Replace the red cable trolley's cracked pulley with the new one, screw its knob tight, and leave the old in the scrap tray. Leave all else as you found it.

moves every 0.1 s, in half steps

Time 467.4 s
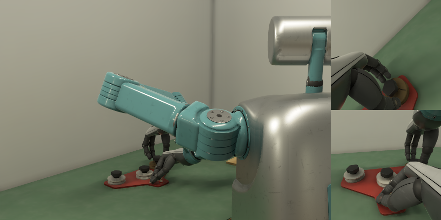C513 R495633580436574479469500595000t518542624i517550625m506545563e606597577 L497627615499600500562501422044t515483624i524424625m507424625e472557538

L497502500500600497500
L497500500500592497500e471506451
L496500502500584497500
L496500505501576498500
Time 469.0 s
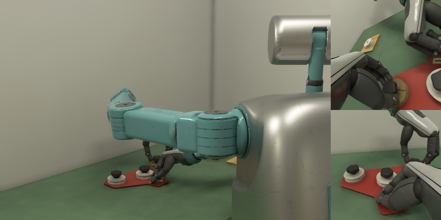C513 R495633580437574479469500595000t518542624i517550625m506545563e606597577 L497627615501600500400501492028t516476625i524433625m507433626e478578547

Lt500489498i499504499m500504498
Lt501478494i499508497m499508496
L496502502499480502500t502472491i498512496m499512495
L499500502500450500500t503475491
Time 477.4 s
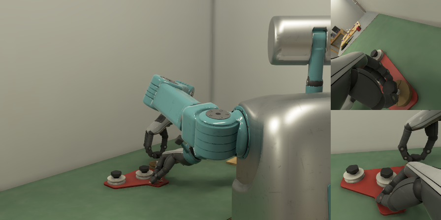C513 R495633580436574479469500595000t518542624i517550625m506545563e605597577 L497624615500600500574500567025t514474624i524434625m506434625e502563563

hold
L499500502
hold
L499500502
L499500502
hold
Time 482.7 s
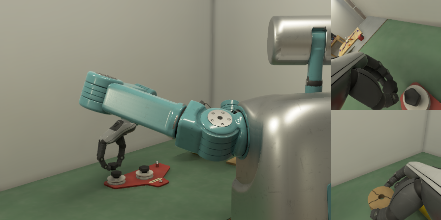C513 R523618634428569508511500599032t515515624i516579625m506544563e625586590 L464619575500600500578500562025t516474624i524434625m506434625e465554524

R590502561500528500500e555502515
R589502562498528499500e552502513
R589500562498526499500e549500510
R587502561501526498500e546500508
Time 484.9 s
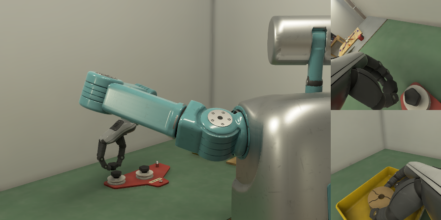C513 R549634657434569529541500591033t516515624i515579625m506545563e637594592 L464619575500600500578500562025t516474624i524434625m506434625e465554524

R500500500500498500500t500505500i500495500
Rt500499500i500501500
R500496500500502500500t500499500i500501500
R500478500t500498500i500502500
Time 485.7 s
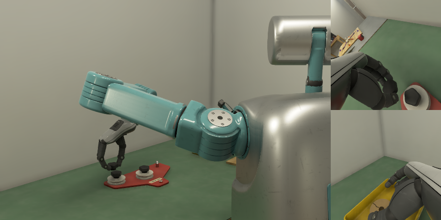C513 R550620655435570530542500591046t516506625i515589626m506544566e639589593 L464619575500600500578500562025t516474624i524434625m506434625e465554524

R558474444498504496500m500500506e569484509
R573494433498502496500m500500506e581498503
R572502430498502496500m500499505e578504498
R571506429497504497500e570504494
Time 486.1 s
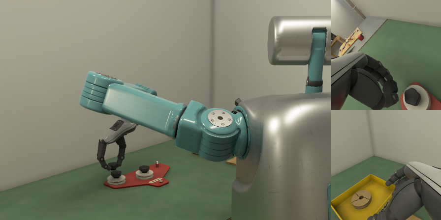C513 R565618641437571531544499590051t515502624i515592625m506544573e654588594 L464619575500600500578500562025t516474624i524434625m506434625e465554524

R571506429495504496500e569504490
R572506430497502495500e566502488
R570506433498502496500e563502485
R561506441498502496500e551502486
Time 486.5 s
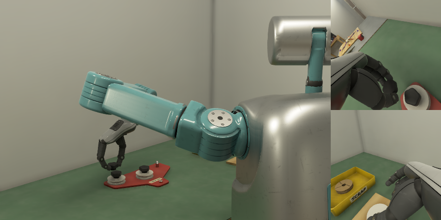C513 R581619627440573532546499589051t515502624i515592625m506544574e669588592 L464619575500600500578500562025t516474624i524434625m506434625e465554524

R547504454497502497500e540502487
R526504475
R509502492
hold
hold
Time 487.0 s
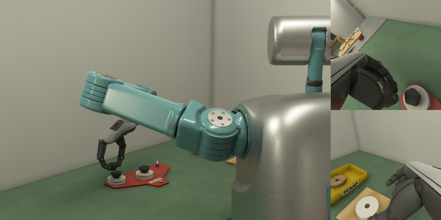C513 R586620622441574531547500588051t515502624i515592625m506544574e674588590 L464619575500600500578500562025t516474624i524434625m506434625e465554524

R479516509
R462534517500500497500t500505500i500495500
R460542519t500501500i500499500
R471540515t500506500i500495500m500500499
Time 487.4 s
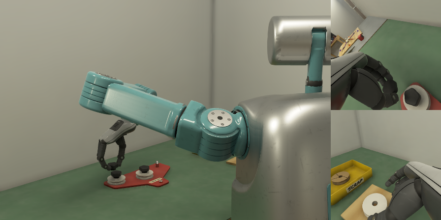C513 R580625625442575531547500588048t515504624i515590626m506544574e668592591 L464619575500600500578500562025t516474624i524434625m506434625e465554524

R481538510t500501500i500499500m500500501e480514502
R486534507t500507500i500493500
R493520505t500511500i500489500m500500501
R499506502500498500500i500489500
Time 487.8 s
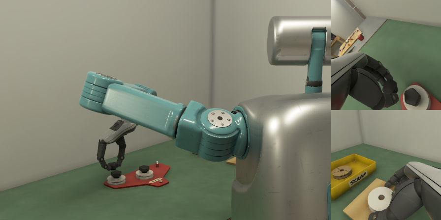C513 R576632627442575531547500588039t515510625i515583626m506544575e665594591 L464619575500600500578500562025t516474624i524434625m506434625e465554524

R501502498t500505500i501499500
R501500498500502500500t500505499i501494499m500500499
Rt500512498i502487498m500500497
Rt500516498i502481497
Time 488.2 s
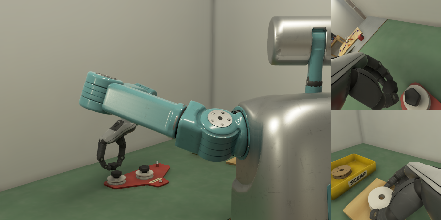C513 R577632627442575531547500588032t516514624i515579625m506544573e665595591 L464619575500600500578500562025t516474624i524434625m506434625e465554524

Rm500500497
Rt501519497i501480497m500500497
R500498500m500500497
R500480500i501481497m500500497
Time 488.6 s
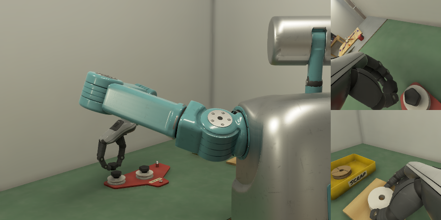C513 R577632627442575531547500588032t515514624i515578625m506544570e665595591 L464619575500600500578500562025t516474624i524434625m506434625e465554524

R497456500500498500500m500500497
R492436501500490500500e506464508
R482430500500482500500m500500497e506456508
R449450496500474500500e481468510
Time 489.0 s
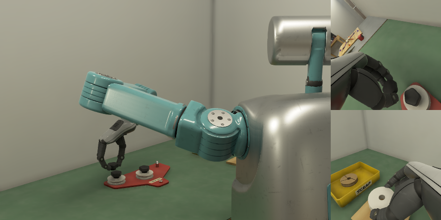C513 R574620626440575527541500591032t516514624i515578625m506544566e666588592 L464619575500600500578500562025t516474624i524434625m506434625e465554524

R413478491500470500500m500500497e453486512
R393496490499470502500e433498511
R388502489499470502500e428500507
R390504487502470501500m500501499e424500503
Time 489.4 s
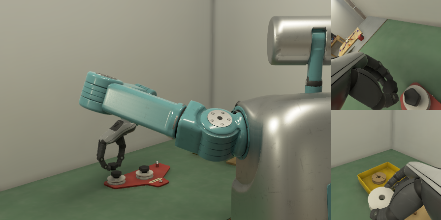C513 R556618624436575515522500597032t516514624i515578625m506544564e653586595 L464619575500600500578500562025t516474624i524434625m506434625e465554524

R387504488502470501500e420500498
R387504488500470503500e419498494
R388504489500472503500e417496490
R388506489500472500500e412496483
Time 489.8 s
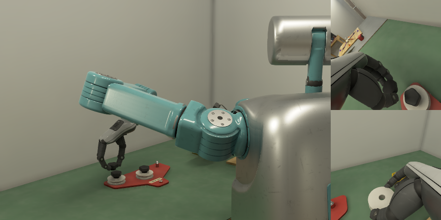C513 R529619620433575498498500600032t516514624i515578625m506545563e635586593 L464619575500600500578500562025t516474624i524434625m506434625e465554524

R388504489500472500500e410496476
R401504489502474501500e417494471
R421504491502480501500e430496472
R454502495500488503500e460498482
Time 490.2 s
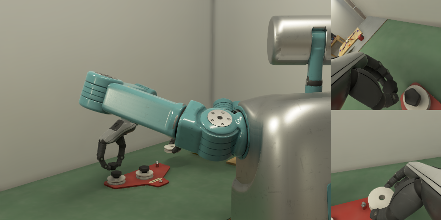C513 R510619618435575487481500598032t516514624i515578625m506545563e617584588 L464619575500600500578500562025t516474624i524434625m506434625e465554524

hold
R500500503
hold
R496502499
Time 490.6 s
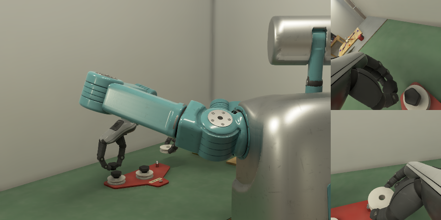C513 R507619617435574485477500597032t516514624i515578625m506545563e616584587 L464619575500600500578500562025t516474624i524434625m506434625e465554524

R475510495
R455518491501502498500
R455522491
R468524491
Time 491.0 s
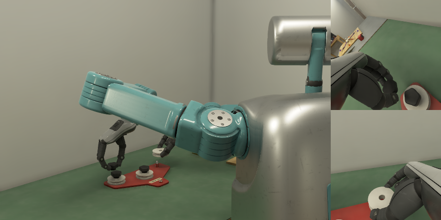C513 R500622616435575485478500598032t516514624i515578625m506545563e607585582 L464619575500600500578500562025t516474624i524434625m506434625e465554524

R484526497
R494528500
R497526500
R500526500
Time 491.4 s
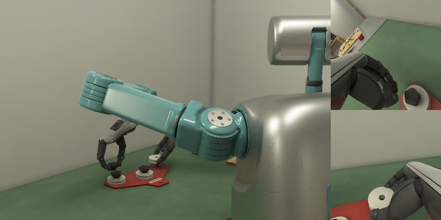C513 R497628615435575486478500598032t516514624i515578625m506545563e604588579 L464619575500600500578500562025t516474624i524434625m506434625e465554524

R500526500
R500524500
R500514500
R500506500
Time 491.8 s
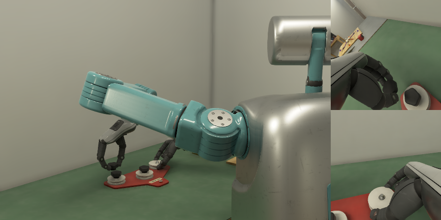C513 R497633615435575486478500598032t516514624i515578625m506545563e604591578 L464619575500600500578500562025t516474624i524434625m506434625e465554524

hold
hold
R500502500500498500500t501510499i501490499
Rt499500500i500499500
Rt500499500i500501500
